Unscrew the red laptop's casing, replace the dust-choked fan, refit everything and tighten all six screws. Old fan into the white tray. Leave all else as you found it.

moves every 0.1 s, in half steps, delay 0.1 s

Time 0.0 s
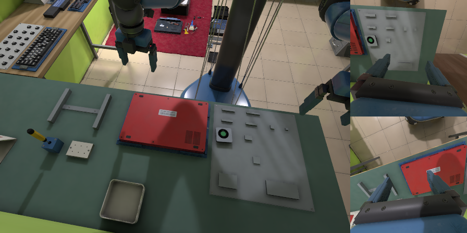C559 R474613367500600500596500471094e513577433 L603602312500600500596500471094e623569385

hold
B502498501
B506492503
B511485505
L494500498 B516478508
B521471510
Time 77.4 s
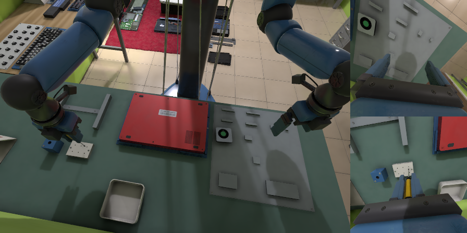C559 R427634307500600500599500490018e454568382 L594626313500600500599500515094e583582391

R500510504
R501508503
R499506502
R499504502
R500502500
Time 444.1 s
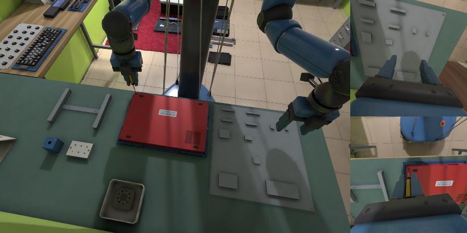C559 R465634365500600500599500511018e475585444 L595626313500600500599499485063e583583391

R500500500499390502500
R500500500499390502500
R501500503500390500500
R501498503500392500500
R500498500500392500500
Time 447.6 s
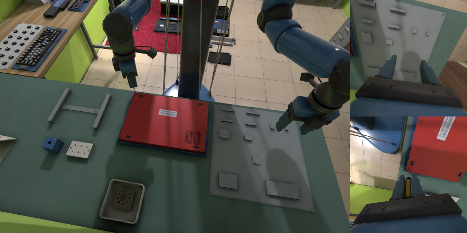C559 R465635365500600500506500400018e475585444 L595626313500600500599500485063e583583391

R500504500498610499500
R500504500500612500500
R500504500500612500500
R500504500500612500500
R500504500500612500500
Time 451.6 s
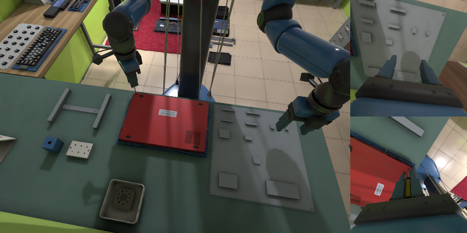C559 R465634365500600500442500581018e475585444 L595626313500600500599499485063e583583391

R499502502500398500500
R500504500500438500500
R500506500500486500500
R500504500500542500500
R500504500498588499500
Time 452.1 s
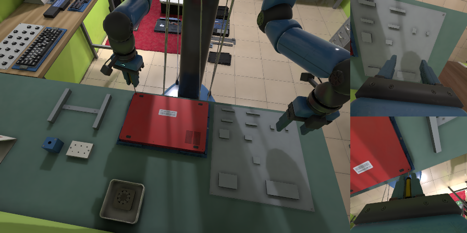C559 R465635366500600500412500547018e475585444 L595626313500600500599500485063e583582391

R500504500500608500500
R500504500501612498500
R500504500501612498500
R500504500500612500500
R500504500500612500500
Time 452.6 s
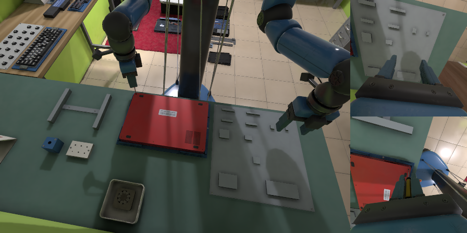C559 R465635366500600500495500600018e475585444 L595626313500600500599500485063e583583391

R500504500500612500500
R500504500500612500500
R501504498500610500500
R500504500500612500500
R498504499500612500500
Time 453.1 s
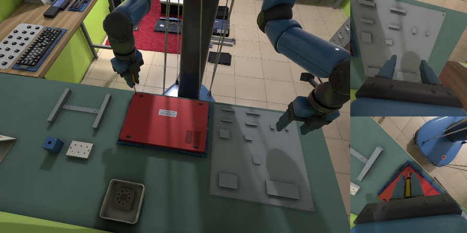C559 R465635365500600500584500555018e475585444 L595626313500600500599500485063e583583391

R498504499500612500500
R498504499500612500500
R500504500500612500500
R500504500500612500500
R500504500500612500500
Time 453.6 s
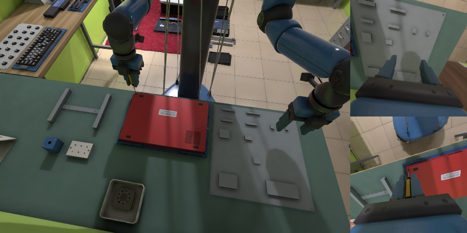C559 R465635365500600500589500455018e475585444 L595626313500600500599500485063e583583391

R498504499500612500500
R500504500500610500500
R499504502500612500500
R499504502500612500500
R499504502500612500500
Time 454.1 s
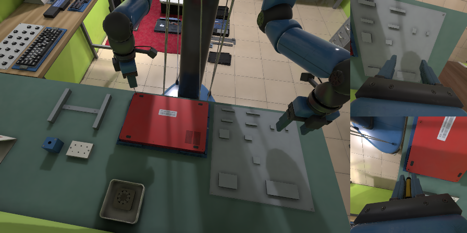C559 R465635365500600500506500400018e475585444 L595626313500600500599500485063e583583391

R500504500500612500500
R500504500500612500500
R500504500500610500500
R500504500500612500500
R500504500500612500500
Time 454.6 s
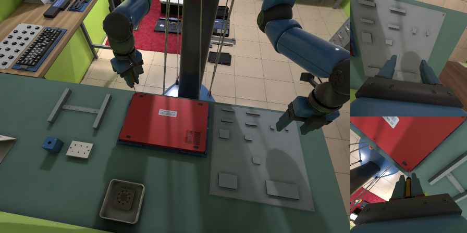C559 R465635365500600500417500445018e475585444 L595626313500600500599500485063e583583391

R500504500500604500500
R500504500500566500500
hold
hold
hold
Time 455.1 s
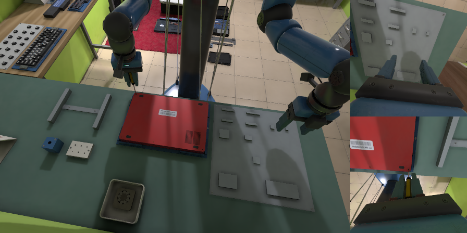C559 R465635365500600500400500490018e475585444 L595626313500600500599500485063e583583391

R500498500
R500494500498494499500
R500494500498456499500
R500498500500414500500
R499500502500396500500
R500500500500392500500
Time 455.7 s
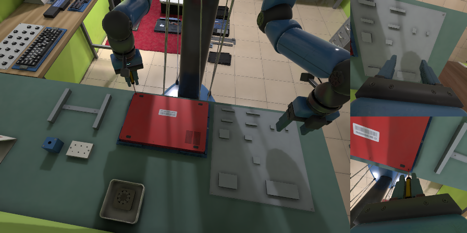C559 R465634365500600499414500449018e475585444 L595626313500600500599499485063e583583391

R500500500500390500500
R500500500500390500500
R500500500500392500500
R500500500500392500500
R500498500500390500500
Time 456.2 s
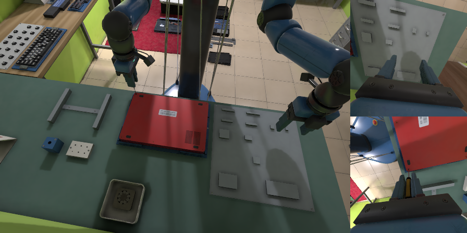C559 R465634365500600500501500400018e475585444 L595626313500600500599499485063e583583391

R500498500500390500500
R500500500500390500500
R500500500500392500500
R500500500500392500500
R500498500500390500500
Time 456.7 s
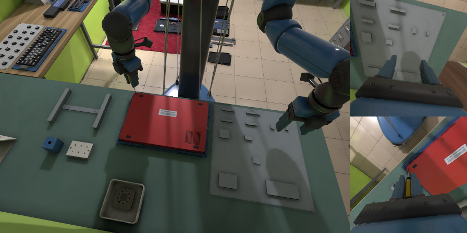C559 R465634365500600500581500442018e475585444 L595626313500600500599499485063e583583391

R500498500500390500500
R500500500500392500500
R502500501500392500500
R502500501498390499500
R500500500498390499500
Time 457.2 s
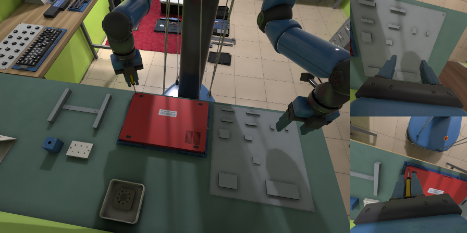C559 R465634365500600500586500550018e475585444 L595626313500600500599499485063e583583391

R499498502499392502500
R499498502499392502500
R500500500500390500500
R500500500500390500500
R500500500500392500500
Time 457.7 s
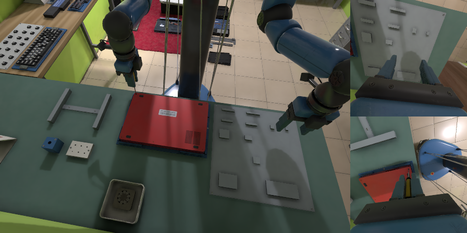C559 R465634365500600500500500600018e475585444 L595626313500600500599499485063e583583391

R500500500500392500500
R500500500500390500500
R500500500500390500500
R500502500500398500500
R499504502500438500500
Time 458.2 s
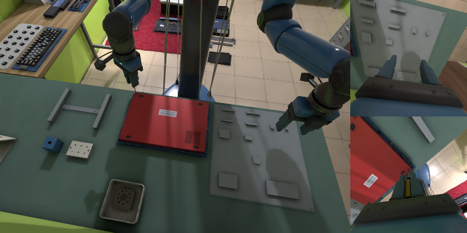C559 R465634365500600500414500551018e475585444 L595626313500600500599499485063e583583391

R499506502500486500500
R500504500500544500500
R500504500500588500500
R500504500500606500500
R500504500500612500500
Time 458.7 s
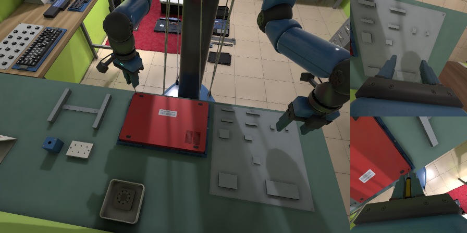C559 R465635365500600500429500571018e475585444 L595626314500600500599500485063e583583391

R500504500500612500500
R500504500500612500500
R500504500500612500500
R500504500500612500500
R500504500500610500500
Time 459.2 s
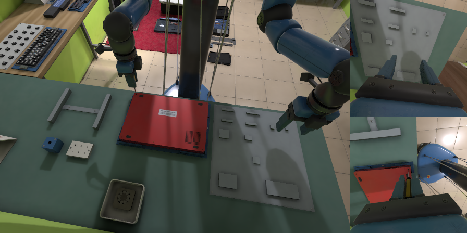C559 R465635365500600500516500599018e475585444 L595626313500600500599500485063e583583391

R500504500500610500500
R500504500500612500500
R500504500500612500500
R500504500500612500500
R500504500500612500500
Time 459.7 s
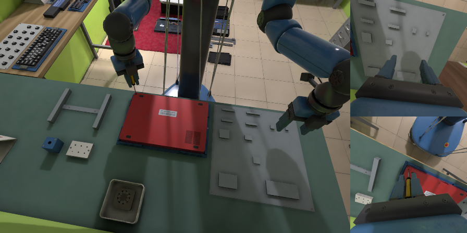C559 R465635365500600500597500526018e475585444 L595626313500600500599500485063e583583391

R500504500498612499500
R498504499498612499500
R498504499501612498500
R500504500500612500500
R500504500500612500500
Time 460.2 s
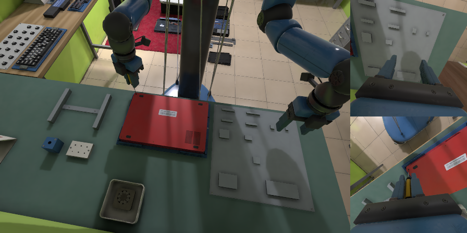C559 R465635365500600500571500430018e475585444 L595626314500600500599500485063e583583391

R500504500500610500500
R500504500500612500500
R500504500500612500500
R499504502500612500500
R499504502500610500500
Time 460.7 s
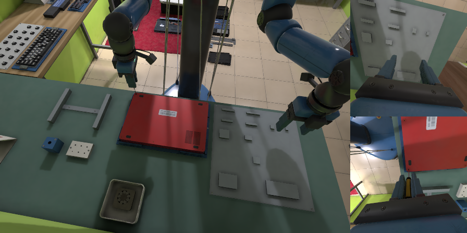C559 R465635365500600500475500403018e475585444 L595626313500600500599500485063e583583391

R500504500500612500500
R500504500500612500500
R500504500500612500500
R500504500500604500500
R500504500500566500500
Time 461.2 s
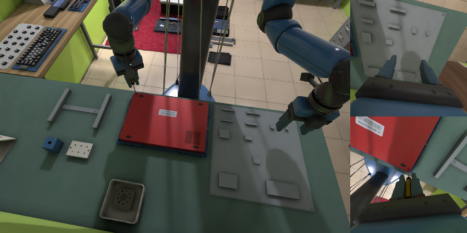C559 R465635365500600500407500463018e475585444 L595626313500600500599500485063e583583391

hold
hold
hold
R500498500
R500494500500494500500
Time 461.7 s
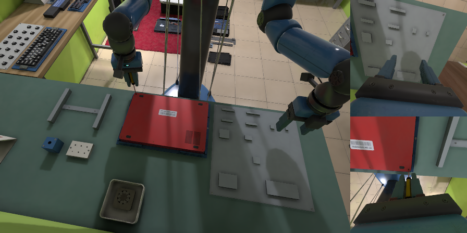C559 R465635365500600500400500490018e475585444 L595626313500600500599500485063e583583391

R500496500500456500500
R499498502500414500500
R499498502500396500500
R500500500500390500500
R500500500500390500500
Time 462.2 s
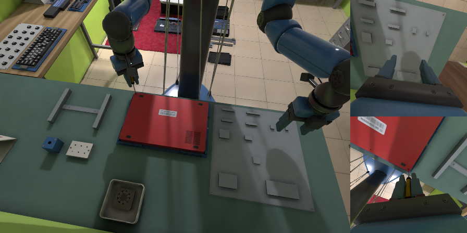C559 R465634366500600500426500432018e475585444 L595626313500600500599499485063e583583391

R500500500500392500500
R500500500500392500500
R500500500501390498500
R500498500501390498500
R500498500500392500500
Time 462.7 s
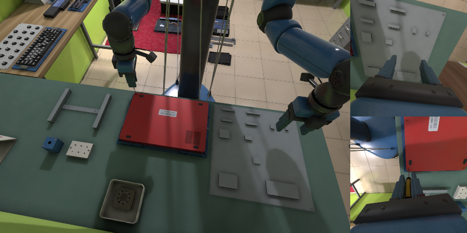C559 R465634365500600500511500401018e475585444 L595626313500600500599499485063e583583391

R500500500499392502500
R500500500500390500500
R500500500500390500500
R500500500500392500500
R502498501500392500500
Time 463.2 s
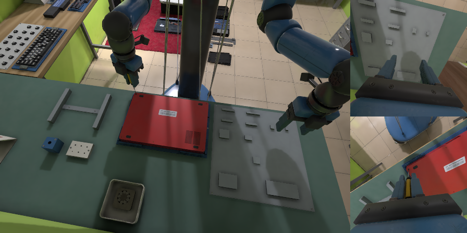C559 R465634365500600500595500470018e475585444 L595626313500600500599499485063e583583391

R500498500500390500500
R500500500500390500500
R500500500500392500500
R500500500500390500500
R500498500500390500500
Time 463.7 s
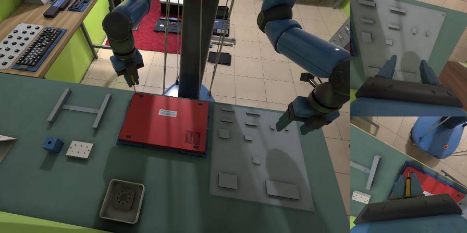C559 R465634365500600500574500567018e475585444 L595626313500600500599499485063e583583391

R500498500500392500500
R500500500498392499500
R501500503498390499500
R501500503500390500500
R500500500499392502500
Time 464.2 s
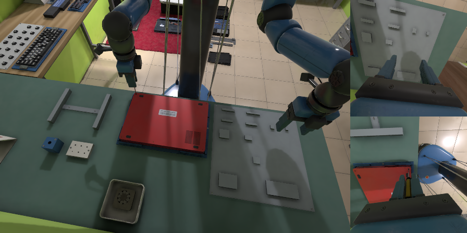C559 R465634365500600500490500599018e475585444 L595626313500600500599499485063e583583391

R500500500500392500500
R500500500500390500500
R500502500500398500500
R499504502500436500500
R500506500500486500500
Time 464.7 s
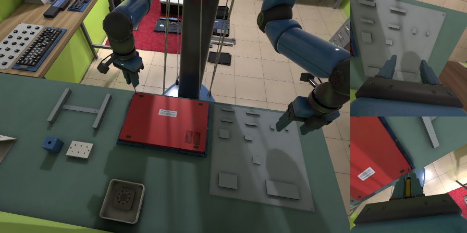C559 R465635365500600500408500538018e475585444 L595626313500600500599499485063e583583391

R500504500500544500500
R500504500500588500500
R500504500500606500500
R500504500500610500500
R500504500500612500500
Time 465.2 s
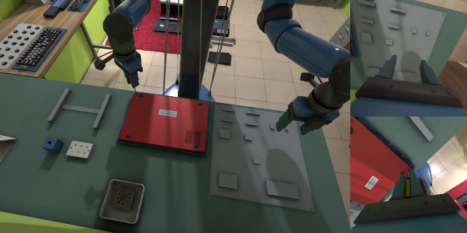C559 R465635365500600500437500578018e475585444 L595626313500600500599500485063e583583391

R500504500500612500500
R500504500500612500500
R500504500500612500500
R500504500500612500500
R500504500500610500500
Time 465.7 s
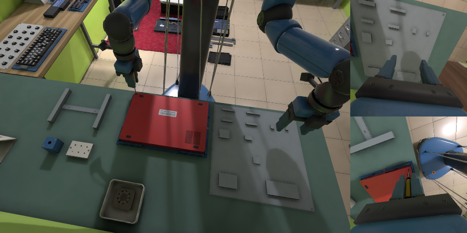C559 R465635365500600500536500593018e475585444 L595626314500600500599500485063e583583391

R500504500501612498500
R500504500501612498500
R499504502500612500500
R499504502500612500500
R499504502500612500500
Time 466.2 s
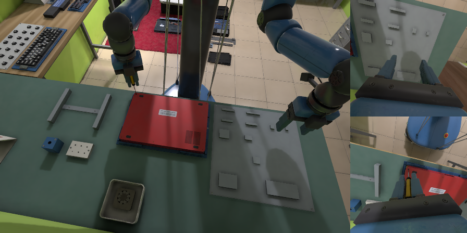C559 R465635365500600499600500506018e475585444 L595626313500600500599500485063e583583391

R500504500501612498500
R500504500501612498500
R500504500500612500500
R499504502500612500500
R499504502501612498500
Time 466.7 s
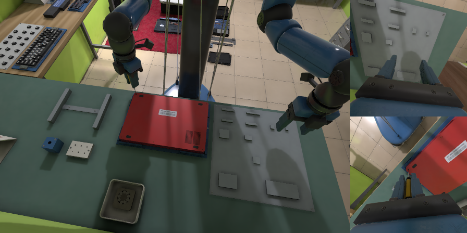C559 R465635365500600499564500423018e475585444 L595626313500600500599500485063e583583391

R499504502501612498500
R500504500500612500500
R500504500502612501500
R500504500500610500500
R499504502500610500500
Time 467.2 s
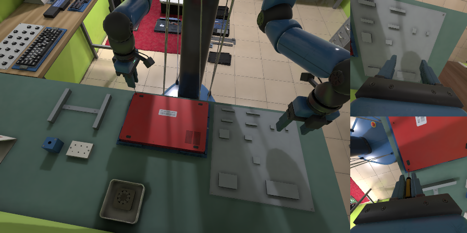C559 R465635365500600500455500411018e475585444 L595626314500600500599500485063e583583391

R499504502500612500500
R500504500501612498500
R500504500500604500500
R500504500500564500500
R500504500500522500500
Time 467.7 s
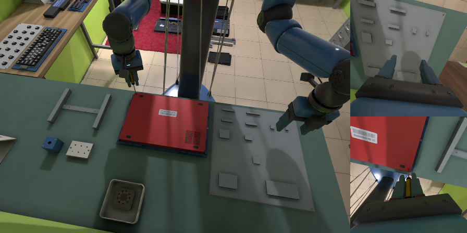C559 R465635365500600500401500487018e475585444 L595626313500600500599500485063e583583391

hold
R500504500500502500500
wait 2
R500500500
R500496500
R500490500
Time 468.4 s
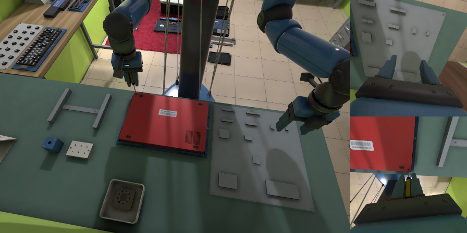C559 R465635365500600500400500491018e475585444 L595626313500600500599499485063e583583391

R499484497500496500500
R490480487500478500500
R479480472500456500500
R468488457500442500500
R461496448500434500500
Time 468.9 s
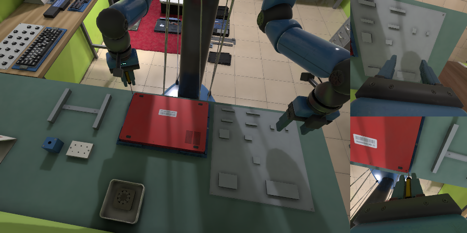C559 R461630360500600500407500463018e474586437 L595626314500600499599500485063e583583391

R456498444500430500500
R456498444500428500500
R456500444499428502500
R458500444499430502500
R458498444500430500500
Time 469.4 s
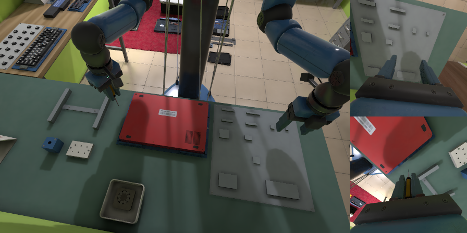C559 R449630344500600500451500413018e470585420 L595626313500600500599499485063e583583391

R456498444498428499500
R456498444498428499500
R458498444499430502500
R458498444499430502500
R456498444500428500500
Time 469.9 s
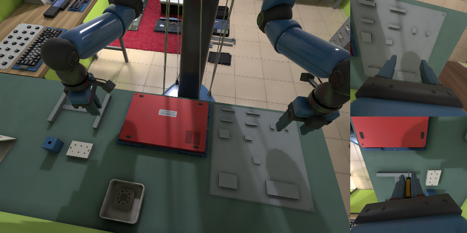C559 R438630330500600500510500400018e465582406 L595626313500600500599499485063e583583391

R456500444500428500500
R458502444497428501500
R458504444497430501500
R459508447500432500500
R466510456500442500500
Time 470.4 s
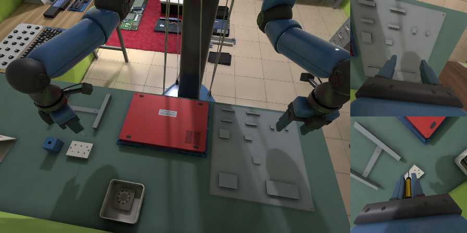C559 R425632313500600500575500434018e455572386 L595626313500600500599499485063e583583391

R475508466498456499500
R488504482497476501500
R497500497499492502500
hold
hold
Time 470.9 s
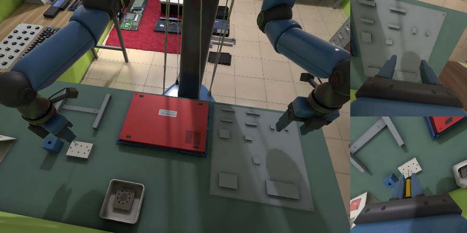C559 R421633308500600500587500451018e452568382 L595626313500600500599499485063e583583391

R500498500
hold
R500502500
R503512503
R504520506
R502518505
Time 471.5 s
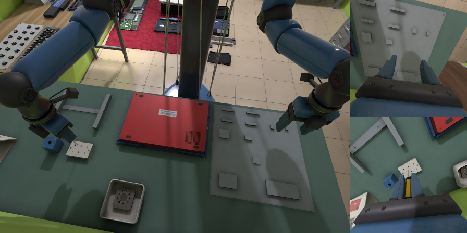C559 R421634308500600500587500451018e452568382 L595626313500600500599499485063e583583391

R501512503
R500506500
R500504500
R500504500
hold
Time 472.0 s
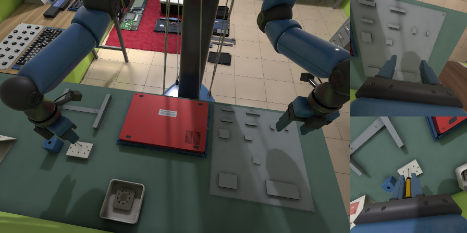C559 R422638309500600500587500451018e453568382 L595626313500600500599499485063e583583391

hold
hold
R499498502
R499494502
R500488500
R500484500
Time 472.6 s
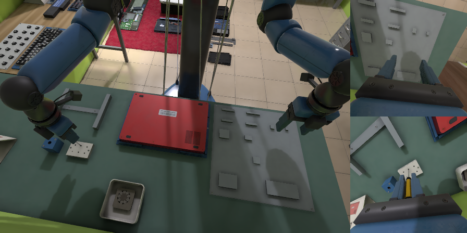C559 R422637309500600500587500451018e453569382 L595626313500600500599499485063e583583391

R499482497
R498482495
R498486495
hold
hold
